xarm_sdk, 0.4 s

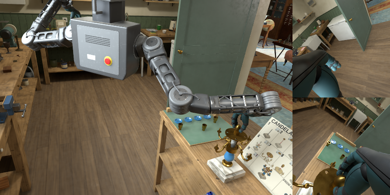R 19 -727 283, 0 0 -100, 77 64 1, 25, tips 15 27 124, 23 67 125, 7 67 125, -10 41 66. L 325 501 572, 0 0 -100, -100 0 0, 96, tips 15 12 123, 21 -106 124, 4 -106 125, -13 -107 122. Base. Camera -964 -666 861, 81 36 -46, 43 -90 6
right.set_servo_cartesian([18.9, -727.5, 282.8, 179.7, 0.1, 130.1])
right.set_gripper_position(220)
right.move_thumb(15.2, 27.4, 124.2)
right.move_index(23.4, 67.0, 125.3)
right.move_middle(6.5, 67.4, 125.0)
right.move_ring(-9.8, 40.5, 65.8)
left.set_servo_cartesian([324.9, 501.1, 571.7, 180.0, 0.1, -90.0])
left.set_gripper_position(850)
left.move_thumb(15.0, 12.0, 123.1)
left.move_index(21.1, -105.7, 124.2)
left.move_middle(4.0, -106.2, 125.3)
left.move_ring(-12.6, -106.9, 121.5)
base.move(0.0, 0.0, 0.0)

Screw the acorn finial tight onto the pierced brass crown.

right.set_servo_cartesian([17.7, -727.4, 281.9, 180.2, -0.1, 98.8])
right.set_gripper_position(56)
right.move_thumb(16.1, 40.5, 120.4)
right.move_index(22.6, 59.9, 123.5)
right.move_middle(6.3, 60.6, 122.4)
right.move_ring(-9.8, 40.6, 63.8)
left.set_servo_cartesian([324.8, 501.1, 571.9, 180.0, 0.1, -90.0])
